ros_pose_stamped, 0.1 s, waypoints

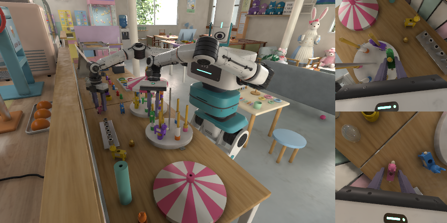R 585 -428 33, 0 0 -100, -53 85 0, 49. L 432 -52 117, 25 32 -91, 79 -62 0, 24. Base. Camera 826 596 549, -53 -70 -48, -81 59 2
right_pose: {position: {x: 0.5853, y: -0.4275, z: 0.0331}, orientation: {x: 0.275, y: -0.961, z: 0.000, w: 0.001}}
right_gripper: {position: 0.0493}
left_pose: {position: {x: 0.4321, y: -0.0517, z: 0.1166}, orientation: {x: -0.880, y: -0.427, z: -0.189, w: 0.092}}
left_gripper: {position: 0.0243}
base: {forward: 0.0000, left: 0.0000, turn_left: 0.000}

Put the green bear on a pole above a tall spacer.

right_pose: {position: {x: 0.5856, y: -0.4269, z: 0.0327}, orientation: {x: 0.274, y: -0.962, z: 0.001, w: -0.001}}
right_gripper: {position: 0.0093}
left_pose: {position: {x: 0.4322, y: -0.0517, z: 0.1141}, orientation: {x: -0.880, y: -0.426, z: -0.189, w: 0.091}}
left_gripper: {position: 0.0383}
base: {forward: -0.0004, left: 0.0001, turn_left: 0.000}
